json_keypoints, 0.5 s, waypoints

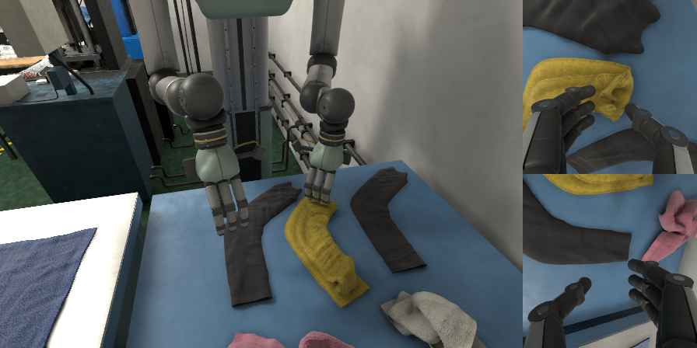R 525 -126 982, 37 6 -93, 92 14 37, 50, tips 0 -35 145, 23 32 146, 0 33 147, -23 33 146. L 409 132 893, 12 -7 -99, -71 69 -13, 40, tips 0 30 145, 23 -28 147, 0 -28 146, -23 -28 147. Base. Camera 898 -130 1378, -77 15 -62, 21 98 -2
{"right": {"points": [480.6, -133.7, 1093.0, 492.6, -131.4, 968.6, 556.4, -121.4, 994.5], "thumb": [0.0, -34.5, 145.3], "index": [23.0, 32.3, 146.3], "middle": [0.0, 32.8, 146.6], "ring": [-23.0, 33.3, 146.4]}, "left": {"points": [394.7, 140.0, 1011.4, 387.9, 152.6, 888.6, 430.6, 111.5, 896.5], "thumb": [0.0, 29.5, 144.7], "index": [23.0, -27.6, 146.6], "middle": [0.0, -28.0, 146.4], "ring": [-23.0, -27.9, 146.6]}, "base": [0.0, 0.0, 0.000]}

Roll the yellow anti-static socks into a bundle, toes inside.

{"right": {"points": [480.8, -133.7, 1093.0, 492.6, -131.4, 968.6, 556.8, -121.3, 994.6], "thumb": [0.0, -35.0, 145.0], "index": [23.0, 33.0, 146.2], "middle": [0.0, 33.0, 146.4], "ring": [-23.0, 33.4, 146.3]}, "left": {"points": [385.1, 146.7, 984.5, 383.3, 158.3, 861.3, 425.7, 116.4, 871.6], "thumb": [0.0, 30.1, 144.7], "index": [23.0, -28.2, 146.6], "middle": [0.0, -28.6, 146.5], "ring": [-23.0, -28.1, 146.8]}, "base": [0.2, 0.0, 0.000]}
